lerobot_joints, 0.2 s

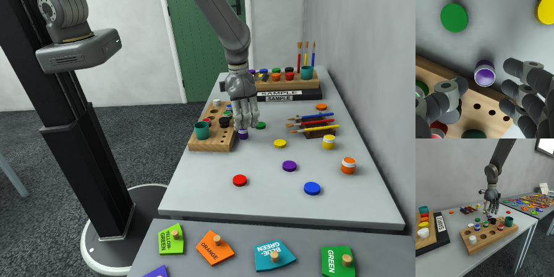R joints 24 57 11 96 -29 34 72, 604 -143 77, 0 0 -100, 18 -98 0, 43, tips 0 -34 176, 30 32 178, 0 32 178, -30 32 178. Torso joints 917. Base. Camera 549 -961 530, -8 84 -53, 99 0 -14
{"j1.pos": 23.5, "j2.pos": 57.2, "j3.pos": 11.4, "j4.pos": 95.8, "j5.pos": -28.8, "j6.pos": 33.7, "j7.pos": 71.8, "grip.pos": 28, "thumb_x.pos": 0.0, "thumb_y.pos": -34.1, "thumb_z.pos": 175.8, "index_x.pos": 30.3, "index_y.pos": 31.8, "index_z.pos": 178.1, "middle_x.pos": 0.0, "middle_y.pos": 32.3, "middle_z.pos": 178.2, "ring_x.pos": -30.3, "ring_y.pos": 32.4, "ring_z.pos": 177.9, "t1.pos": 917.2, "forward.pos": 0.0, "left.pos": 0.0, "turn_left.pos": 0.0}

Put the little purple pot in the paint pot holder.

{"j1.pos": 23.3, "j2.pos": 57.1, "j3.pos": 11.2, "j4.pos": 96.3, "j5.pos": -28.6, "j6.pos": 32.9, "j7.pos": 72.5, "grip.pos": 28, "thumb_x.pos": 0.0, "thumb_y.pos": -33.8, "thumb_z.pos": 175.9, "index_x.pos": 30.3, "index_y.pos": 31.6, "index_z.pos": 178.4, "middle_x.pos": 0.0, "middle_y.pos": 32.5, "middle_z.pos": 178.2, "ring_x.pos": -30.3, "ring_y.pos": 32.5, "ring_z.pos": 177.9, "t1.pos": 917.3, "forward.pos": 0.0, "left.pos": 0.0, "turn_left.pos": 0.0}
